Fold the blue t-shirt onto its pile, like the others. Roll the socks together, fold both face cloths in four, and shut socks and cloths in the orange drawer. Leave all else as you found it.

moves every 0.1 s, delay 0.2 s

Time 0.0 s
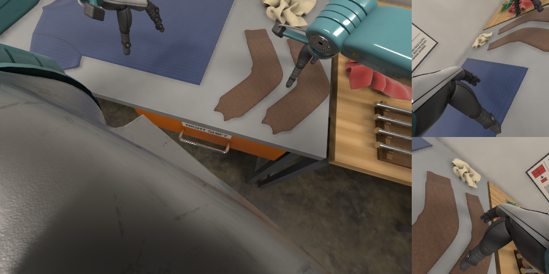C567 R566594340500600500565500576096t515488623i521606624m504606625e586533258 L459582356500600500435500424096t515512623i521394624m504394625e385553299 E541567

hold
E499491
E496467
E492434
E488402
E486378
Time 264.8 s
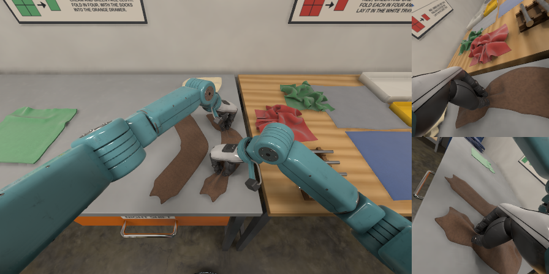C548 R512619321500600500417500556001t515536625i521551626m504552626e589595270 L519619369500600500421500438001t515465626i521450625m504448626e458562298 E500549

Rt502518494i499487495m501493497 Lt502478493i498512495m501505497
Rt504533485i497478489m501489493 Lt504463484i497520490m501509494
Rt506543476i496472484m502485491 Lt506454475i496527484m501513492
Lt506455476
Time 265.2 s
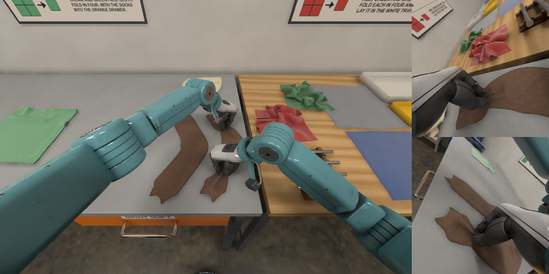C548 R512619321500600500417500556000t515537625i522549625m503548625e589595270 L519619369500600500421500438000t515465626i521451625m505451625e458562298 E500549

Rm503488493 Li496528484
hold
hold
R500500500 L499501501e497497502
R499497500 L498497501e493496503
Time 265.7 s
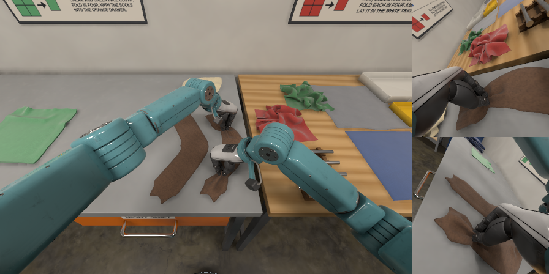C548 R512619321500600500417500556000t515538625i522549625m504547625e589595270 L519619369500600500421500438000t515463626i522450626m504451624e458562298 E500549

R497492500 L496493501e490495504
R496488500 L495488500e488493504
R496486500 L495485499e487490505
R496486500 L495486500e488489505
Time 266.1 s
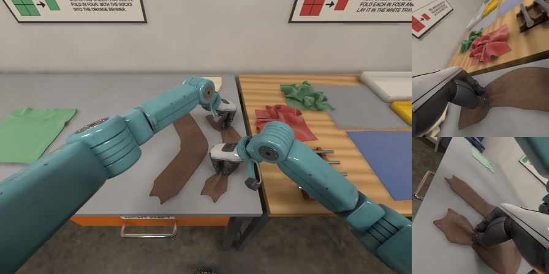C548 R512617320500600500417500556000t515538625i522549625m504547625e588594271 L518617369500600500421500438000t515463626i522450626m504452624e454560299 E500549

R496486500 L496486501e489489505
R496486500 L496486500e490490504
R496486500 L495486500
R495486500 L495486500
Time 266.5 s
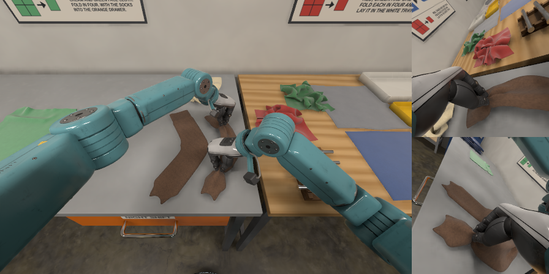C548 R510611320500600500417500556000t515538625i522549625m504547625e586592274 L516611369500600500421500438000t515463626i522450626m504452624e449555302 E500549

R496489499 L496489500
R498492500 L498492500
R499496500 L499496500
hold
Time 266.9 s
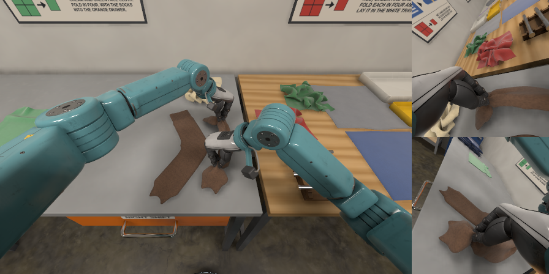C548 R508606320500600500417500556000t515538625i522549625m504547625e584591277 L514606369500600500421500438000t515463626i522450626m504452624e447553302 E500549

R500500500
L500500500
hold
hold
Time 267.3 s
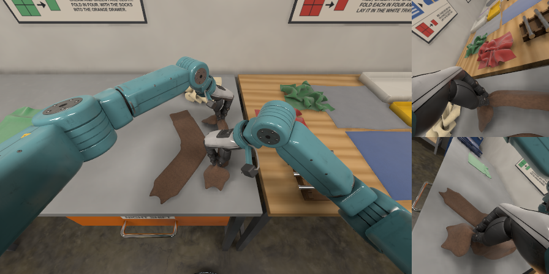C548 R508605320500600500417500556000t515538625i522549625m504547625e584591277 L514605369500600500421500438000t515463626i522450626m504452624e446553302 E500549

hold
hold
R496498500500501500500 L495497500
R491495500500502500500 L490495500
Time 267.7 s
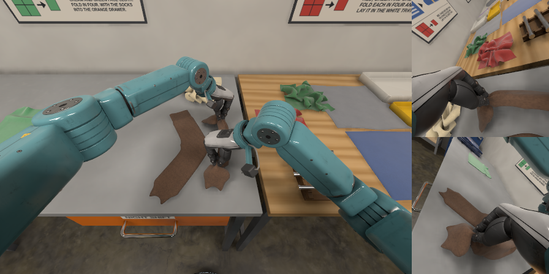C548 R508605320500600500417500556000t515538625i522549625m504547625e584591277 L514605369500600500421500438000t515463626i522450626m504452624e446553302 E500549

R486493500500504500500 L485493501
R483493500500505500500 L482493500
R481496500500505500500 L479496500
R480499500500504500500 L477500500
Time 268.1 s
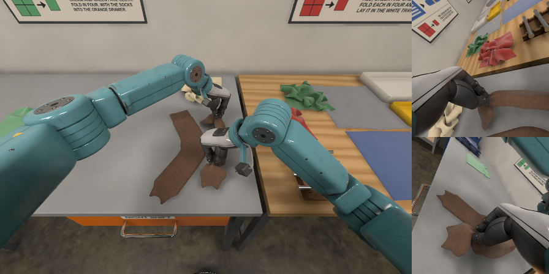C548 R505603320500600500419500559000t515538625i522549625m504547625e581590279 L510603369500600500421500438000t515463626i522450626m504452624e442553303 E500549

R479502500500504500500 L477502500
R479503500500504500500 L477503500
R481503499500503500500 L479504500
R484504500500503500500 L481505500
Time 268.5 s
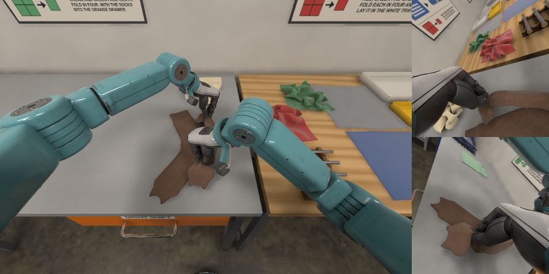C548 R495603320500600500424500564000t515538625i522549625m504547625e571591282 L500603369500600500421500438000t515463626i522450626m504452624e431554302 E500549

R487505501 L485506499
R489507502501502500500 L488507499500499500500e489500498
R490508502 L490508498
R492510503500501500500 L490509496500499500500
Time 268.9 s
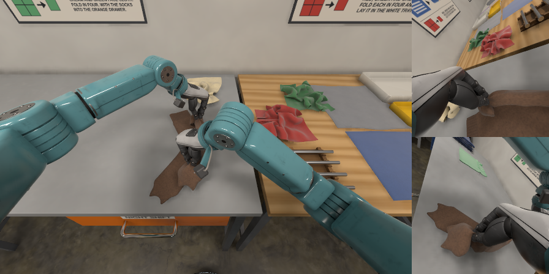C548 R490605321500600500426501567000t515538625i522549625m504547625e567591282 L493605369500600500421500438000t515463626i522450626m504452624e427555301 E500549

R493510504 L491510495
R493511505500501500500 L492510496500499500500
R493511504 L493511496
R493510503500501501500 L493511497499499500500
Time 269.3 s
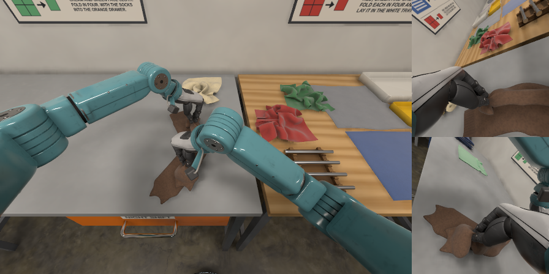C548 R485609322501600500427501568000t515538625i522549625m504547625e563592281 L489609367500600500422500437000t515463626i522450626m504452624e421557299 E500549

R494509502 L493509498
R494507500 L494508500500499500500
R494507499 L494507501
R494507498 L495507501
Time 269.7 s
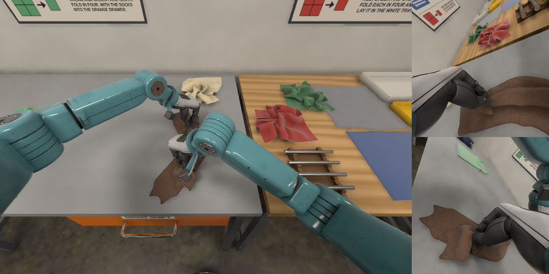C548 R483613323500600500428500569000t515538625i522549625m504547625e562593280 L485613366500600500423500436000t515463626i522450626m504452624e419559298 E500549

R494506498500499500500 L495506502
R494506497 L495506503
R495506496500499500500 L495506504
R495505496500499500500 L496506504
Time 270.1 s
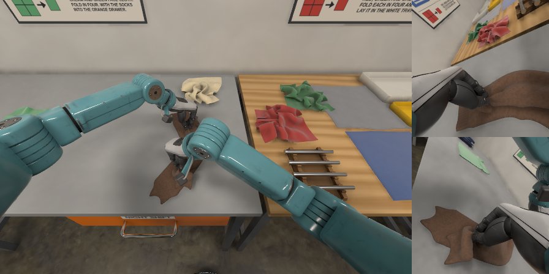C548 R480616323500600500427500568000t515538625i522549625m504547625e560594280 L483616367500600500423500436000t515463626i522450626m504452624e419560297 E500549

R496504496 L497504504
R497503497500499500500 L498503503
L499502502
hold
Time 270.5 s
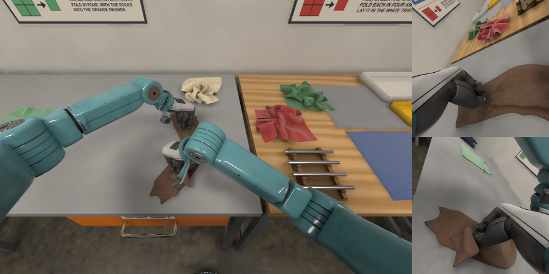C548 R478618321500600500426500568000t515538625i522549625m504547625e559594279 L482618368500600500423500436000t515463626i522450626m504452624e420561298 E500549

hold
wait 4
Rt505538480i496475487m501490494 Lt505460479i496525486m501509495
Rt502517492i499496497m500505498 Lt502481491i499505497m500495499
Rt500489499i500518501m500524502 Lt500509499i500482501m499479501
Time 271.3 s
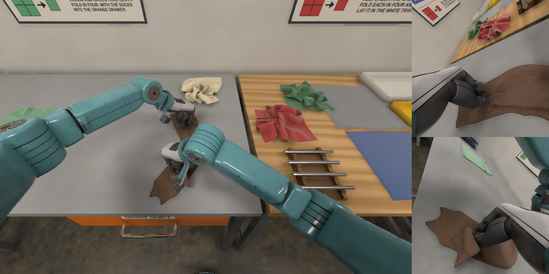C548 R478618321500600500426500567000t515538625i522549625m504547625e559594279 L482618369500600500423500436000t515463626i522450626m504452624e420561298 E500549

Rt499476500i500526500m499525501 Lt499522500i500475500m499478501
Rt500473500i499525499m500520500 Lt499526500i499475499m498480501
Rt500480500i499515499m500512499 Lt500517500i498481498m498481500
Rt500491499i499505499 Lt500505499i499494499m498484499
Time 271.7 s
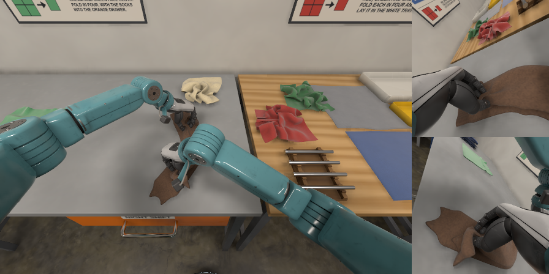C548 R478618321500600500426500567029t515525625i522569626m504569626e559594279 L481618369500600500423500436028t515475625i522431626m505432625e420561298 E500549

Rt501500500m500503500 Li500501500
Rt500503500i500499500 Lt500499500
Lm500498501
Lm500500501
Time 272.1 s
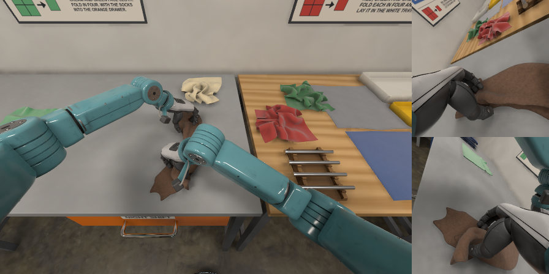C548 R478618321500600500426500567048t515515624i521578625m504578625e559594279 L481618369500600500423500436050t515484624i521422625m503415624e420561298 E500549

Lm500502501
Lm501503501
L500500500m501504501
L500499500m501504501
R500499500 Lm500504500
Lm500504500
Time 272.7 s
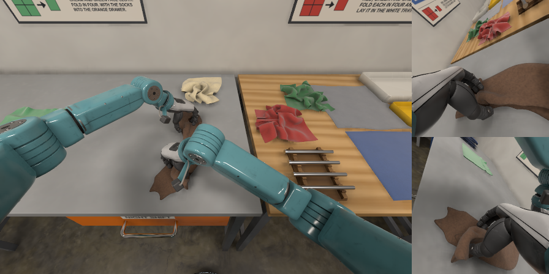C548 R478618321500600500426500567047t515516624i521577625m504578625e559594279 L482618369500600500423500436048t515484624i521423625m504419625e420561298 E500549

R500499500 L500500500
Lm500503500
R500499500 L500499500
R500499500 Lm500501500
R500498500 L500499500
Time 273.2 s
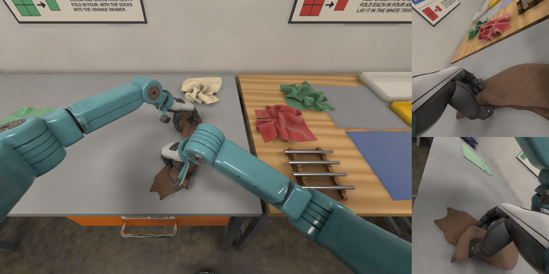C548 R478618321500600500426500567047t515516624i521577625m504578625e559594279 L482618369500600500423500436046t515484624i521423625m504424625e420561298 E500549

R500498500 L500498500500499500500m500499500
R502497499500502500500 L499496501500498500500
R505494499500503500500 L498494501500496500500
R510489498500504500500 L496489501500495500500m500499500
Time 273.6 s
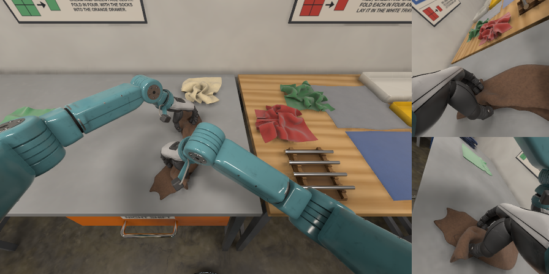C548 R478617320500600500427500568047t515516624i521577625m504578625e559594279 L481617369500600500424500435046t515484624i521423625m504424625e420560298 E500549

R515484498500504500500e511497504 L495484502500495500500
R521480497500505500500 L493479504500494500500
R524476497500505499500e517492507 L492476504500494500500
R525474496500504499500e522485512 L491474504500494500500
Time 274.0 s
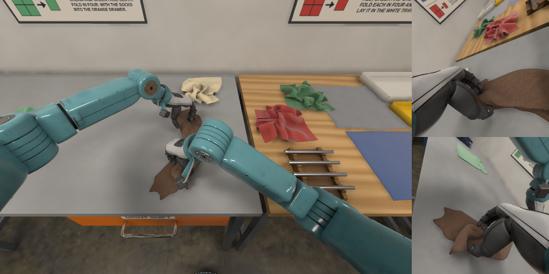C548 R484610320500600500431500572047t515516624i521577625m504578625e563593280 L479610370500600500430500429046t515484624i521423625m504423625e417557298 E500549

R524476496500504500500e525480515 L491475504500495500500
R519482497499503500500e521483512 L493481503500496500500
R512488498499502500500e511490507 L496488502
hold
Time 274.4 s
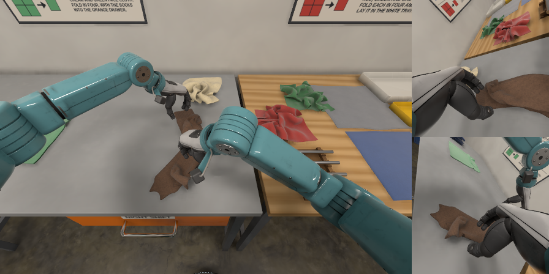C548 R494601318500600500435500576047t515516624i521577625m504578625e572587285 L476600371500600500435500424046t515484624i521423625m504423625e414552298 E500549

hold
L500500500
hold
Re503494504
Re511482511
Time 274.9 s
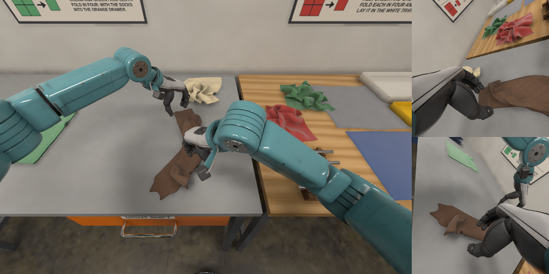C548 R495599318500600500436500577047t515516624i521577625m504578625e574586285 L475599372500600500435500424046t515484624i521423625m504423625e414552298 E500549

Re517471516
Re518466517
R500500500500500500500e516465516
Re513464515
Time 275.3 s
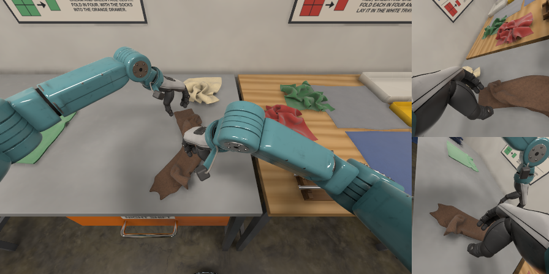C548 R495599318500600500436500577047t515516624i521577625m504578625e579576291 L475599372500600500435500424046t515484624i521423625m504423625e414552298 E500549

Re511463514
Re508463512
Re506464510
R501499500e503475506
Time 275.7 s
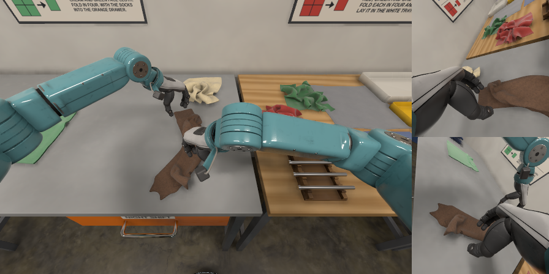C548 R495599318500600500436500577047t515516624i521577625m504578625e584560297 L475599372500600500435500424046t515484624i521423625m504423625e414552298 E500549

hold
hold
hold
B505500500
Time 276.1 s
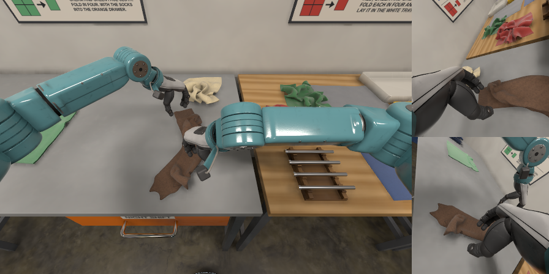C548 R495599318500600500436500577047t515516624i521577625m504578625e585554299 L475599372500600500435500424046t515484624i521423625m504423625e414552298 E500549

B517500500
R500501502 B530500500
B533500500
B523500500
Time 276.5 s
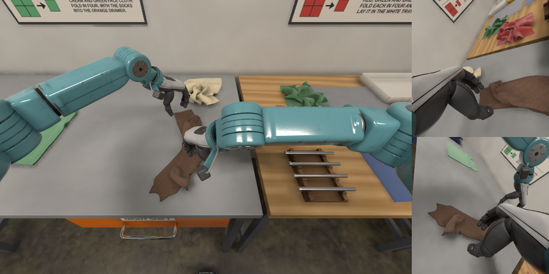C548 R495599318500600500436500577047t515516624i521577625m504578625e585554302 L475598372500600501435501424046t515484624i521423625m504423625e414552301 E500549

hold
hold
hold
hold
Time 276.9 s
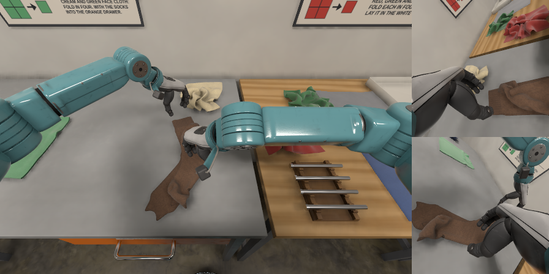C548 R495599318500600500436500577047t515516624i521577625m504578625e585554298 L475599371500600500435500424046t515484624i521423625m504423625e414552298 E500549

hold
hold
hold
hold
